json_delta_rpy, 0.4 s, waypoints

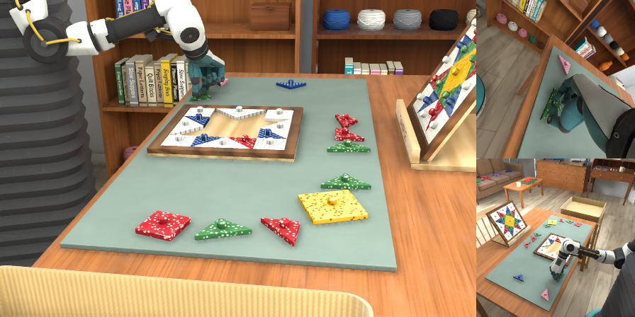R 475 -148 14, 0 0 -100, 50 87 0, 5, tips 18 30 107, 19 57 108, 6 43 74, -10 40 66, -21 39 60. Base. Camera 332 -1500 414, 15 91 -39, 98 -18 -3

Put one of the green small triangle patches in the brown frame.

{"arm": {"position": {"x": 0.3, "y": 0.0, "z": 8.2}, "rotation": {"roll": -0.1, "pitch": -0.1, "yaw": 0.0}, "grip": 0.00, "thumb": {"thumb_x": 0.0, "thumb_y": 5.5, "thumb_z": -2.3}, "index": {"index_x": -0.4, "index_y": -3.2, "index_z": -2.7}, "middle": {"middle_x": 0.0, "middle_y": 0.1, "middle_z": -4.3}, "ring": {"ring_x": 0.0, "ring_y": 0.0, "ring_z": -4.3}, "little": {"little_x": 1.3, "little_y": 0.0, "little_z": -3.9}}, "base": {"forward": 0.2, "left": -0.1, "turn_left": 0.0}}
